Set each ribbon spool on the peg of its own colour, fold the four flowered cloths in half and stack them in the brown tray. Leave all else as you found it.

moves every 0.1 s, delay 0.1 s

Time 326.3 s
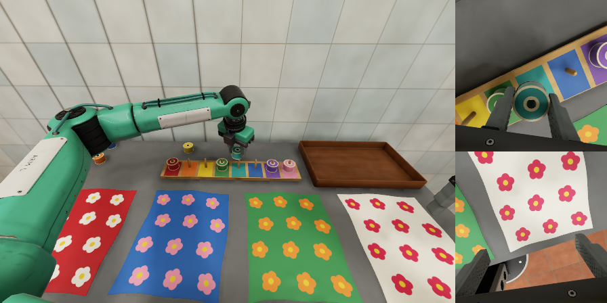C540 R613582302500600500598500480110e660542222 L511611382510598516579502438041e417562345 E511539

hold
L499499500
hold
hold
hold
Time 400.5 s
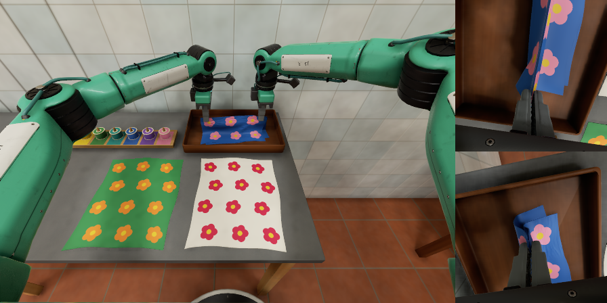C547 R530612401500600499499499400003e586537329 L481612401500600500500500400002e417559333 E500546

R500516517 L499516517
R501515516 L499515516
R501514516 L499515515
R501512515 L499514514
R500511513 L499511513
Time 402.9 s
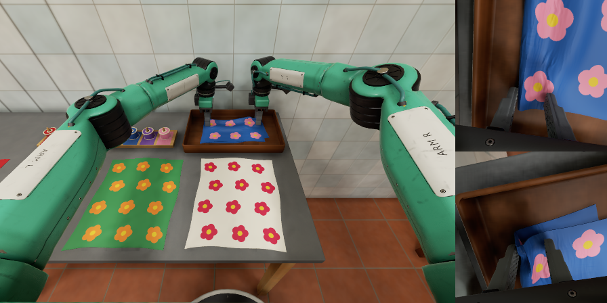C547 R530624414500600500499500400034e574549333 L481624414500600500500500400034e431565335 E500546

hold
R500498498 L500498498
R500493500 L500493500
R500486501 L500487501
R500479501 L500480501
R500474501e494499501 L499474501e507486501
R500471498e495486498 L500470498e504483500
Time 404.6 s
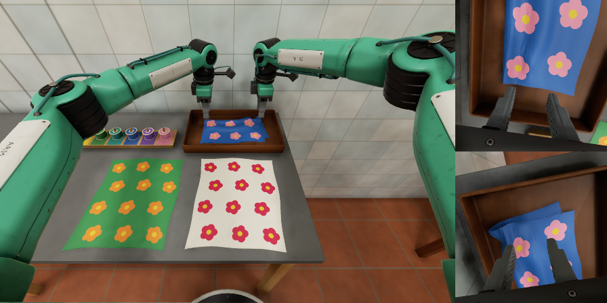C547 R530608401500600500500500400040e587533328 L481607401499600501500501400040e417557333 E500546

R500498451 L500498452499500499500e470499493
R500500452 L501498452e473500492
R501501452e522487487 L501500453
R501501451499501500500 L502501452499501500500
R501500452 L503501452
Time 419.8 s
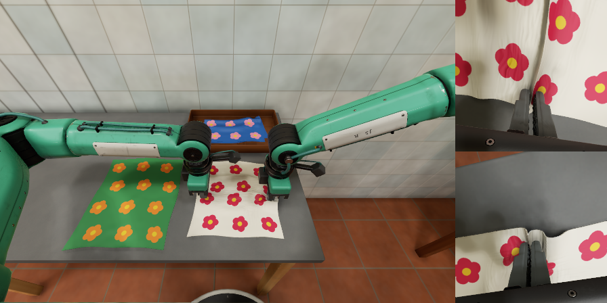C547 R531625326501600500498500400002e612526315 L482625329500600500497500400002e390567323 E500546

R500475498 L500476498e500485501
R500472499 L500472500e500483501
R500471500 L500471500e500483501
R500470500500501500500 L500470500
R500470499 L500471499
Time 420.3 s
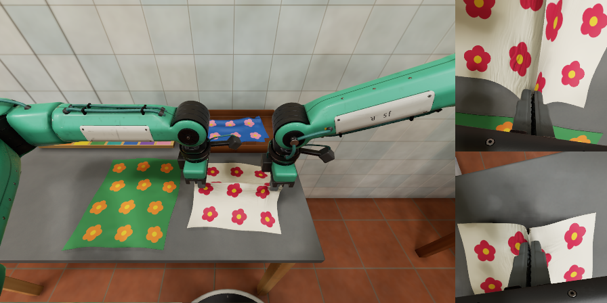C547 R531612326501600500497500400002e615519310 L482612329500600501497501400002e389558323 E500546

R500470499e504486490 L500470499
R499472499e504486491 L500472499
R499473499e503489492 L500473500
R500474499500500500500e503491492 L500474500
R500474500e503492492 L500474499
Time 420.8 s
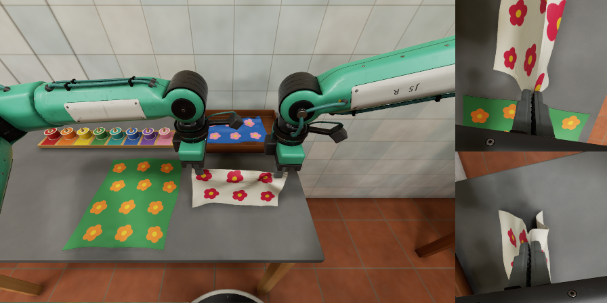C547 R531597326501600500497500400002e617513305 L482597329500600500497501400002e390551323 E500546

R500475500e502492493 L500475499
R500476499e503492493 L500476499
R499478499e500493495 L499477500
R499479499e501494495 L499479499
R499480499e501494495 L500480499
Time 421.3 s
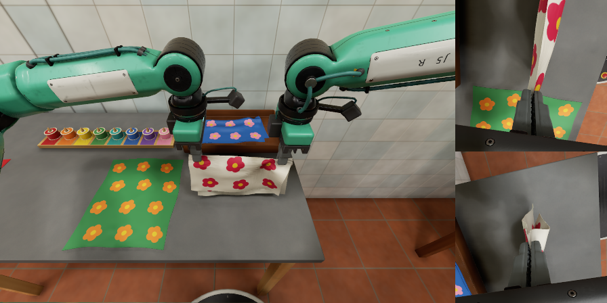C547 R531584326501600500497500400002e618509301 L482584329500600500497500400002e390544323 E500546

R500480499e501494495 L500481499
R500482499e501495496 L500482500
R500485499e500496497 L500485499
R500491499 L500492499
L500497499
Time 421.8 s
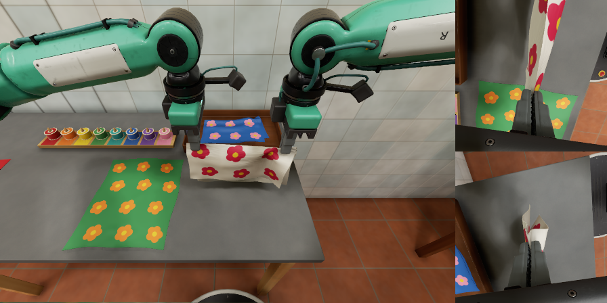C547 R531577326501600500497500400002e619506298 L482577329500600500497500400002e391540322 E500546

hold
hold
hold
hold
hold
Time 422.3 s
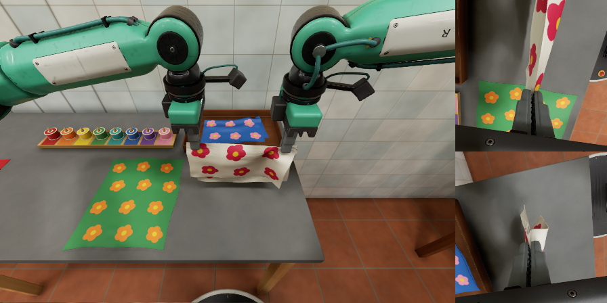C547 R531577326501600500497500400002e619506298 L482577329500600500497500400002e391540322 E500546

hold
hold
hold
hold
hold
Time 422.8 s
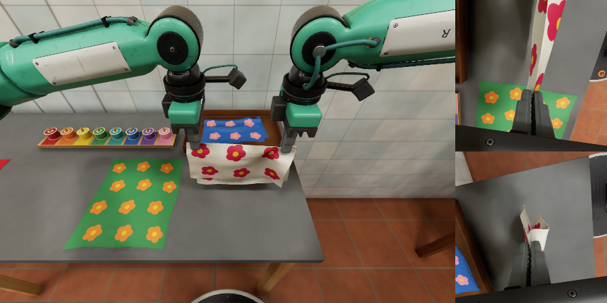C547 R531577326501600500497500400002e619506298 L482577329500600500497500400002e391540322 E500546

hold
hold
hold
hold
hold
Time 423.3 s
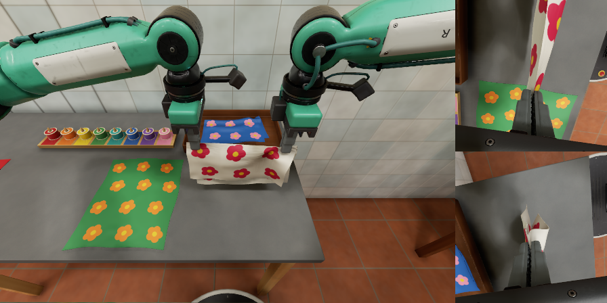C547 R531577326501600500497500400002e619506298 L482577329500600500497500400002e391540322 E500546

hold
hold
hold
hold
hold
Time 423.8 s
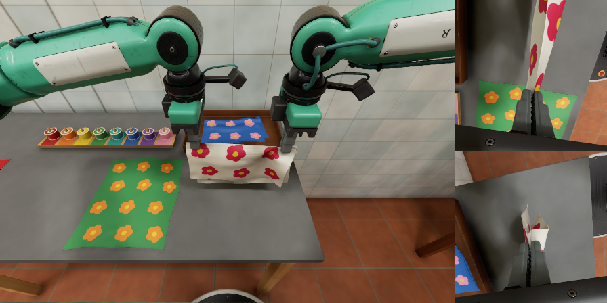C547 R531577326501600500497500400002e619506298 L482577329500600500497500400002e391540322 E500546

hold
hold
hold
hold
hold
R499499506 L499498505
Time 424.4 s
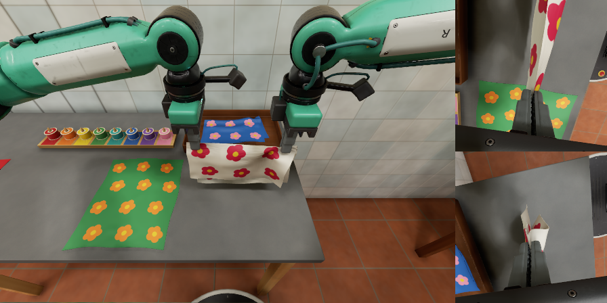C547 R531577326501600500497500400002e619506298 L482577329500600500497500400002e391540322 E500546

R499498513 L499498512
R499498521500499500500 L498498519500499500500
R499498527 L498497525
R499498529 L498496528500499500500
R499497529e491503509 L498497528
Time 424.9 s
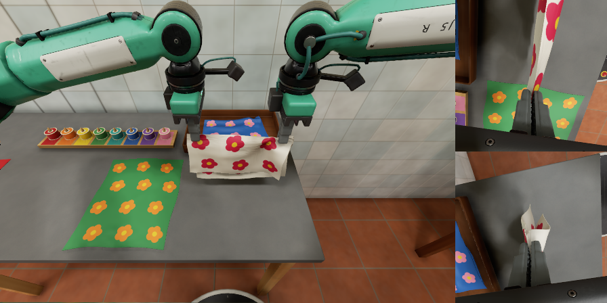C547 R531576338500600499498499400002e616508302 L482576340500600500498500400002e392541323 E500546

R499497529501499500500e490502509 L498498527501499500500
R499498529e490504511 L498498527501499500500
R499499529e490506512 L498498527
R499499529e489506511 L499499527500499500500
R499499529e488505511 L499499527
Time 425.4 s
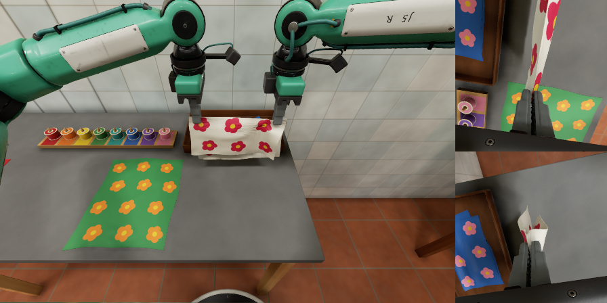C547 R530576354500600500499500400002e610510307 L481575355500600500500500400002e395541325 E500546

R500498529 L499499528
R500499528 L499500527
R500500528 L499500527
R500500529 L499501527
R500502529 L500503526e513499505
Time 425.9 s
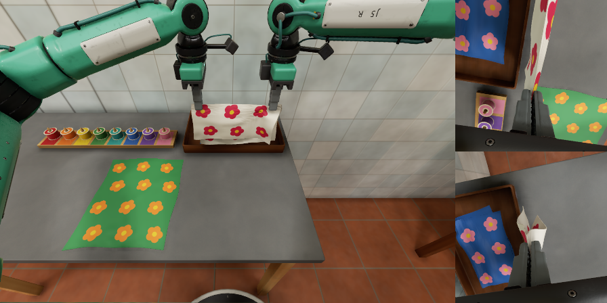C547 R530576370500600500499500400002e604513313 L481575371501600500500500400002e401542327 E500546

R500505528 L500505526
R500507526 L499506525501500501500
R500506521e486507510 L499506521
R501504515 L500504514
R501501507501499500500 L500501506
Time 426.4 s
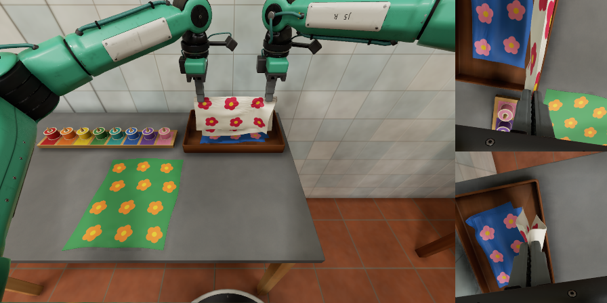C547 R530579382500600500499500400002e598517318 L481578382500600500500500400002e407543329 E500546

R500500501
hold
hold
hold
hold
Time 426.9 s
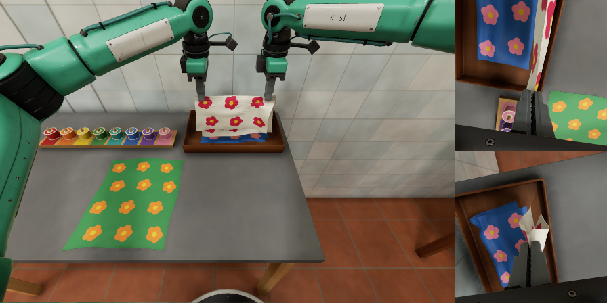C547 R530579384500600500500500400002e597517318 L481579383500600500500500400002e407543329 E500546

hold
hold
hold
hold
hold
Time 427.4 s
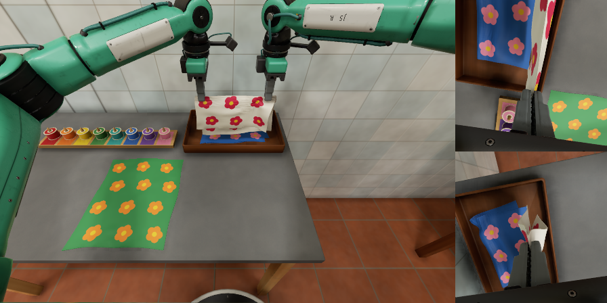C547 R530579384500600500500500400002e597517318 L481579383500600500500500400002e407543329 E500546

hold
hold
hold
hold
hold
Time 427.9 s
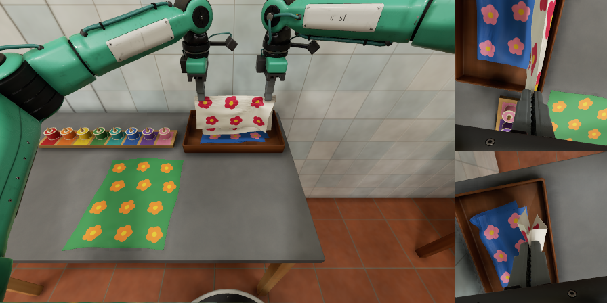C547 R530579384500600500500500400002e597517318 L481579383500600500500500400002e407543329 E500546

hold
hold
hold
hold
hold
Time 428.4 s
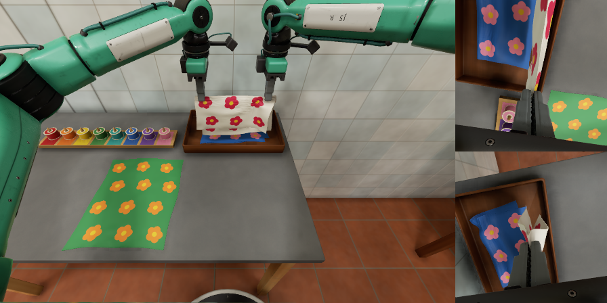C547 R530579384500600500500500400002e597517318 L481579383500600500500500400002e407543329 E500546

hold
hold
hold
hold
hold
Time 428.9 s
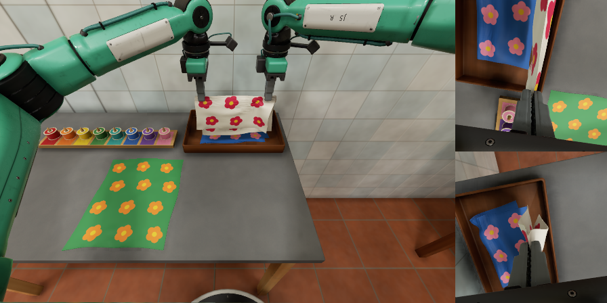C547 R530579384500600500500500400002e597517318 L481579383500600500500500400002e407543329 E500546

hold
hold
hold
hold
R500503497 L500504498
R501508495 L500510496
